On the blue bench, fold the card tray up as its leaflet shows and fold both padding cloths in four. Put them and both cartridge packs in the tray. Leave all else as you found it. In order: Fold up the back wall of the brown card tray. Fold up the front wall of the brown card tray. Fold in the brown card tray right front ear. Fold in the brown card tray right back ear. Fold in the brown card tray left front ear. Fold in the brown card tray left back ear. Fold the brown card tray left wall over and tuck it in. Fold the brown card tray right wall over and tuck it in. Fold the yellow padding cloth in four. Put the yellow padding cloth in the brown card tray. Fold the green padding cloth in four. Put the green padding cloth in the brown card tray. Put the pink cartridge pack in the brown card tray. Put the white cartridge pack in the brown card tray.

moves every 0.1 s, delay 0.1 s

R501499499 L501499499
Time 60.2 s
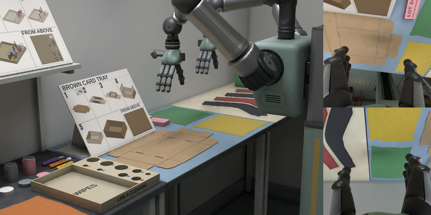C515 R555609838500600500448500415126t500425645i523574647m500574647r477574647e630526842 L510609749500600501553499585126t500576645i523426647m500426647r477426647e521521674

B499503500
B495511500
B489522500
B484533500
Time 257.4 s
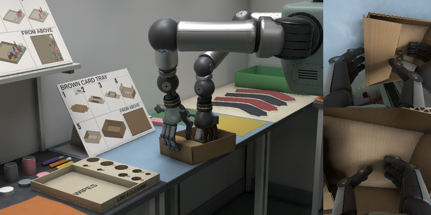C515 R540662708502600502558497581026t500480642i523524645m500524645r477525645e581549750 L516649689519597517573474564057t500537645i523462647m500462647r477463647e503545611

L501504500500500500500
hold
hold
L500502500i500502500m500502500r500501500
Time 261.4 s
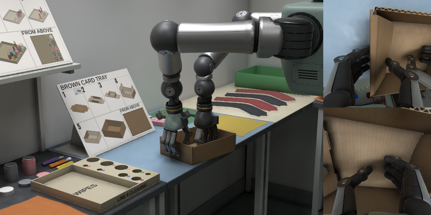C515 R540662708502600502558497581026t500480642i523524645m500524645r477525645e581549750 L514656688511599510575485565036t500528645i523474646m500474646r477475646e504547617

Lt500494499i500502500
Lm500502500r500502500
hold
Lt500494499
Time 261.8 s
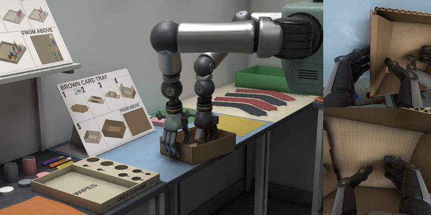C515 R540662708502600502558497581026t500480642i523524645m500524645r477525645e581549750 L514656688511599510575485565034t500527645i523475646m500475646r477476646e504547617

Li500502500
hold
Lm500502500r500502500
Lt500493499i500503500
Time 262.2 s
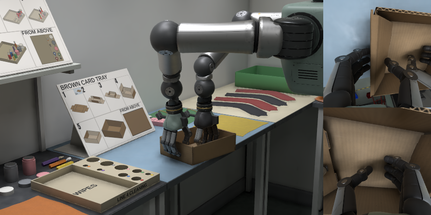C515 R540662708502600502558497581026t500480642i523524645m500524645r477525645e581549750 L514656688511599510575485565033t500526645i523475646m500476646r477476646e504547617

L499500500499500501500t500492498i500503499m500503499r500503500
L499501499t500491497i500504499m500504499r500504499
L499501499499500502500t500490497i500504499m500504499r500504499
L499501499498500502500t500490497i500504499m500504499r500504499
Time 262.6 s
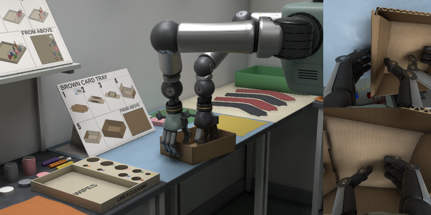C515 R540662708502600502558497581026t500480642i523524645m500524645r477525645e581549750 L514656687510599509575487565028t500524645i523477646m500478646r477478646e504547617

L499501499t500490497i500504499
L499501499499500501500t500490497i500504499m500504499r500504499
L499501499499500502500t500490497i500505499m500504499r500504499
L499500499499500502500t500489496m500504499r500504499
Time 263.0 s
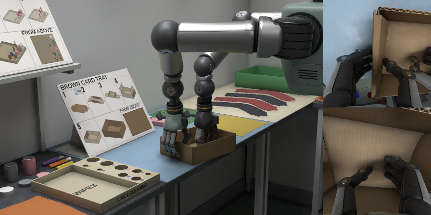C515 R540662708502600502558497581026t500480642i523524645m500524645r477525645e581549750 L513657687508599507575490565021t500520644i523480645m500481645r477481645e505546619

L499500500499500501500t500489496i500505499m500504499r500505499
Lt500489496i500505499m500505499
Lt500488496i500505499r500505499
Lt500487495i500506499m500505499r500505499
Lt500486495m500505499r500506499
Lt500485494i500507498m500506498
Lt500484494m500507498r500507498
Lt500483493i500508497
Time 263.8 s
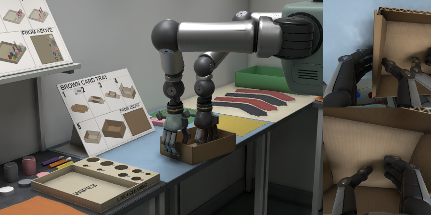C515 R540662708502600502558497581026t500480642i523524645m500524645r477525645e581549750 L513657687506600505575492565017t500518644i523483646m500483646r477483645e505546620

Lt500484494i500508498
Li500507498
Lt500485494m500506499
Lt500486495
Lt500482492i500509497m500508498r500509497
L499500499501500499500t500479491i500510497m500510497r500510497
Lt500478489i500511496r500511496
L499500499501500498500t500477489
L499500499502500498500t500475488i500512496m500511496r500511496
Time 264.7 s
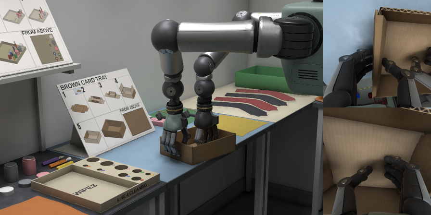C515 R540662708502600502558497581026t500480642i523524645m500524645r477525645e581549750 L513657687507600506575490565017t500518644i523483645m500484646r477484645e505546619

L498500499r500512496
L498500499501500498500t500474487m500512496
L498499498501499498500t500473487i500512496
L498499498502499498500
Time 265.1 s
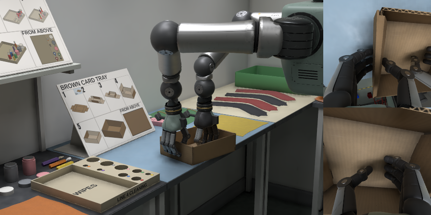C515 R540662708501600502558497581026t500480642i523524645m500524645r477525645e581549750 L513657687510599508575487565016t500518644i523484645m500484645r477485645e504547617

L498499498502500498500
L498499498
L498499498501500498500
L498499498502500498500
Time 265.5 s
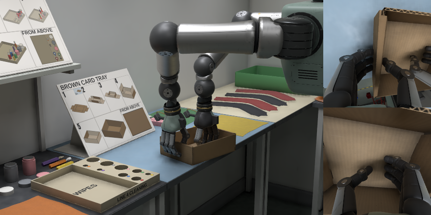C515 R540662708502600502558497581026t500480642i523524645m500524645r477525645e581549750 L513657687512599510574484565016t500519645i523485645m500485645r477485645e504547615

hold
L498499498
hold
Lt500471485i500510496m500509497
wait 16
L498498498501500499500
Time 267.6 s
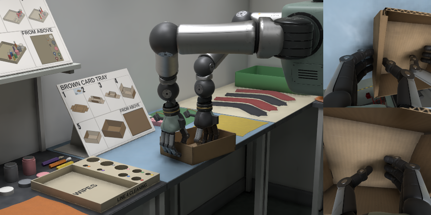C515 R540662708501600502558497581026t500480642i523524645m500524645r477525645e581549750 L513657686514598512574482564016t500519645i523485645m500485645r477486645e504547614

L498498498501500498500
L498498498501500498500
L498498498502500498500
L498497498
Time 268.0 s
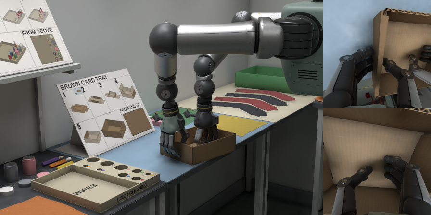C515 R540662708502600502558497581026t500480642i523524645m500524645r477525645e581549750 L513657686516598513574480564016t500519645i523485645m500485645r477486645e503548613

L498497498502499498500
hold
L499497499502500498500
L499496500
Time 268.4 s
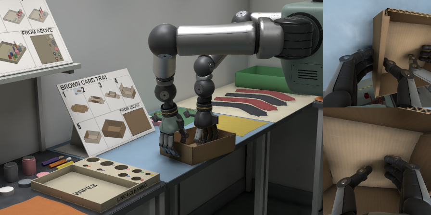C515 R540662707501600502558497581028t500479642i523525645m500525645r477525645e581549750 L512657686517597515573477564016t500519645i523485645m500485645r477486645e503548611

hold
L499496500501500499500
hold
hold
